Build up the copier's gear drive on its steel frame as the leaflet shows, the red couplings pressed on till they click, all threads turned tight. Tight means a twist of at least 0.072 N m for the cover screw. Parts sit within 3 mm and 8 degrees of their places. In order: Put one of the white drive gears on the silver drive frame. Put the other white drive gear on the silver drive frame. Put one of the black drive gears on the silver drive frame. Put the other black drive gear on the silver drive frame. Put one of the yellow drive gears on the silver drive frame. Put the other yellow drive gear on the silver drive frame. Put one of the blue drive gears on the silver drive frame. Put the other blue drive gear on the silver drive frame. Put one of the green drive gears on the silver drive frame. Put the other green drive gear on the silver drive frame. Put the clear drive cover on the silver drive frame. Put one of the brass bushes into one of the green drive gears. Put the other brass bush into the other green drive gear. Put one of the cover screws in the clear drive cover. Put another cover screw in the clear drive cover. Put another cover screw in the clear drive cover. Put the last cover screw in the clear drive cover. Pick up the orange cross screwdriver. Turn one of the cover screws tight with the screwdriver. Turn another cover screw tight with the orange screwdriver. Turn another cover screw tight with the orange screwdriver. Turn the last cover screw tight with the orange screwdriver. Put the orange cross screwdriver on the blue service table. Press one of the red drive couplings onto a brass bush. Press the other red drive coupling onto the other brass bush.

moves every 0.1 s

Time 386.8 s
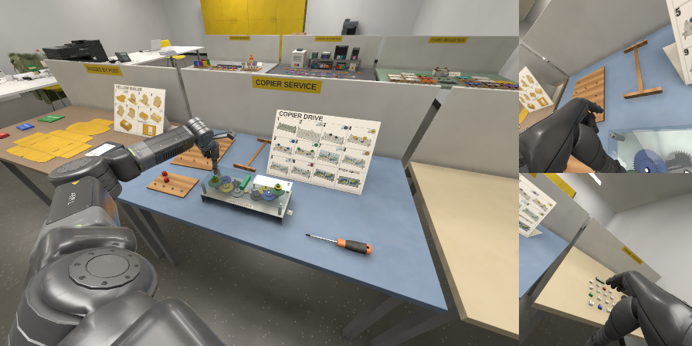C540 R636595247524591535551458575096t515488623i521606624m504606625r487607622l472604602e591588141 L447622414500600497509497400071t516512623i515394624m506457574r490460566l479461559e401570329 E537538

L500494500
L500487500
L500476500
L502469500t500492502i500502501
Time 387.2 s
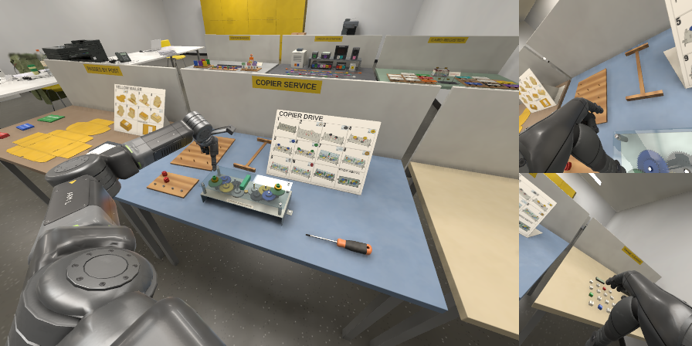C540 R636595247524591535551458575096t515488623i521606624m504606625r487607622l472604602e591588141 L447615414500600497509497400071t516512623i515395624m506457574r490460566l479461559e400569329 E537538

L505469497t499486502i499508502
L510474491t499484501i499511501
L521486481500502500500t500488500i500512501
L531498472500504500500t500490500i500511500
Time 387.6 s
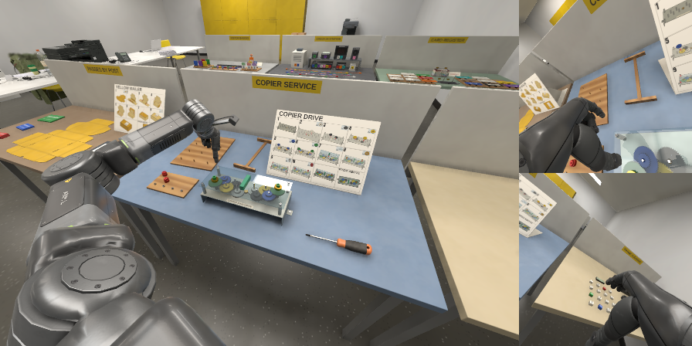C540 R636595247524591535551458575096t515488623i521606624m504606625r487607622l472604602e591588141 L453607409500600497507497400046t515494625i515408626m506457574r490460566l479461559e400567329 E537538

L539506465500504500500t500489500i500511500
L541508462500504500500t500494500i500510500
L542509462499504500500t500496500i500510500
L541510462499505500500t500498500i500504500e509507506
